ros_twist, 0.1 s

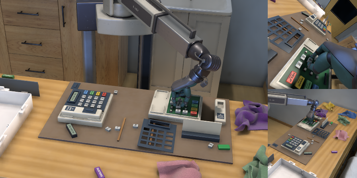R 644 196 62, 6 3 -100, -32 -95 -4, 0, tips 16 35 121, 16 66 123, 7 33 70, -8 29 64, -17 31 56. Base. Camera 1986 -190 1025, -83 12 -54, 12 99 3

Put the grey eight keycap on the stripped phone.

twist: {linear: {x: -0.006, y: -0.004, z: -0.009}, angular: {x: 0.00, y: 0.00, z: 0.00}}
gripper: {position: 0.000}
thumb: {thumb_x: 0.000, thumb_y: 0.000, thumb_z: 0.000}
index: {index_x: 0.000, index_y: 0.000, index_z: 0.000}
middle: {middle_x: 0.000, middle_y: 0.000, middle_z: 0.000}
ring: {ring_x: 0.000, ring_y: 0.000, ring_z: 0.000}
little: {little_x: 0.000, little_y: 0.000, little_z: 0.000}
cmd_vel: {linear: {x: 0.000, y: 0.000}, angular: {z: 0.00}}
